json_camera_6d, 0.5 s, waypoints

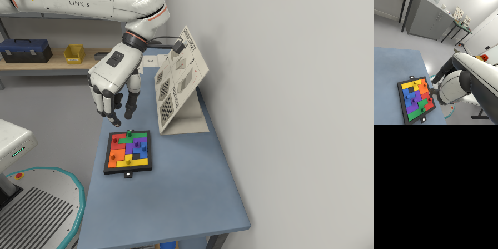R -183 -21 587, -11 74 67, -60 49 -63, 6, tips 21 47 176, 22 86 178, 9 62 105, -14 57 94, -30 55 84. Base. Camera 1352, 7 -74 -67
{"arm": {"position": [-0.183, -0.021, 0.587], "rotation": [0.793, 0.468, -0.390, -0.600, 0.489, -0.633], "gripper": 0.006, "thumb": [0.021, 0.047, 0.176], "index": [0.022, 0.086, 0.178], "middle": [0.009, 0.062, 0.105], "ring": [-0.014, 0.057, 0.094], "little": [-0.030, 0.055, 0.084]}, "base": [0.000, 0.000, 0.000]}

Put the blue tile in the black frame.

{"done": true}
